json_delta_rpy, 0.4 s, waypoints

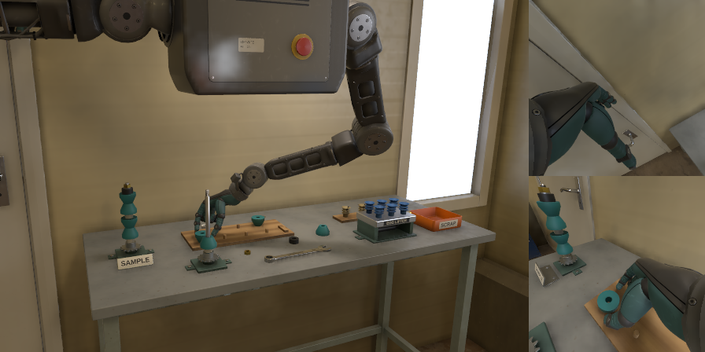R 352 7 45, -23 43 -87, 88 47 0, 35, tips 15 12 124, 15 82 126, 7 44 74, -10 40 66. L 456 444 598, 0 0 -100, -100 0 0, 96, tips 15 12 123, 21 -106 124, 4 -106 125, -13 -107 122. Base. Camera -863 361 509, 89 -40 -23, -41 -91 1

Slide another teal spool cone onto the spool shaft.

{"right": {"position": {"x": -5.5, "y": 11.1, "z": -8.7}, "rotation": {"roll": 0.0, "pitch": 0.0, "yaw": 1.5}, "grip": 0.38, "thumb": {"thumb_x": 0.1, "thumb_y": -1.6, "thumb_z": 0.0}, "index": {"index_x": 0.0, "index_y": 1.0, "index_z": 0.0}, "middle": {"middle_x": -1.0, "middle_y": 0.0, "middle_z": 0.1}, "ring": {"ring_x": 0.0, "ring_y": 0.4, "ring_z": 0.9}}, "left": {"position": {"x": 0.0, "y": -0.1, "z": 0.0}}}
